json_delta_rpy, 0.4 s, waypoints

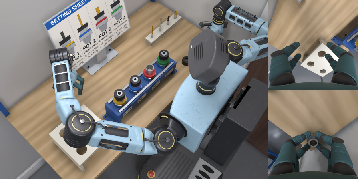R 244 -525 53, 0 0 -100, 66 -75 0, 10, tips 18 -13 131, 19 13 130, -19 14 131, -19 -14 130. L 537 228 203, 0 0 -100, -83 -56 0, 70, tips 19 43 131, 19 -43 131, -19 -43 131, -19 43 131. Base. Camera -91 585 1301, 32 -41 -86, -78 -62 0

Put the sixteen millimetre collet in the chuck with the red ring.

{"right": {"position": {"x": 12.1, "y": 52.3, "z": 89.9}, "rotation": {"roll": 0.0, "pitch": 0.1, "yaw": -0.3}, "grip": 0.00, "thumb": {"thumb_x": 0.0, "thumb_y": 2.0, "thumb_z": -1.0}, "index": {"index_x": 0.0, "index_y": -4.0, "index_z": -1.1}, "middle": {"middle_x": 0.0, "middle_y": -4.0, "middle_z": -2.0}, "ring": {"ring_x": 0.0, "ring_y": 5.0, "ring_z": -1.1}}, "left": {"position": {"x": 0.0, "y": 0.1, "z": 0.0}, "index": {"index_x": 0.0, "index_y": 0.2, "index_z": 0.0}, "middle": {"middle_x": 0.0, "middle_y": -1.2, "middle_z": -0.1}, "ring": {"ring_x": 0.0, "ring_y": 0.5, "ring_z": 0.1}}, "base": {"forward": 0.1, "left": -0.1, "turn_left": 0.0}}
